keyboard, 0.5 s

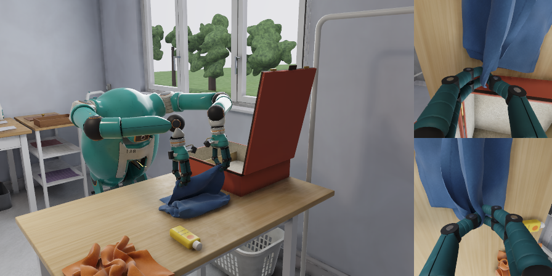R -104 501 1268, 9 99 -10, 65 -13 -74, 0, tips 0 -6 146, 12 5 148, -12 5 147. L 57 487 1396, 10 99 -10, -65 14 75, 0, tips 0 8 146, 12 -6 147, -12 -6 147. Base. Camera 624, 0 25 97, 100 1 0

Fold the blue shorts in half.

R> d16 f16 s20 L> d17 f18 s21
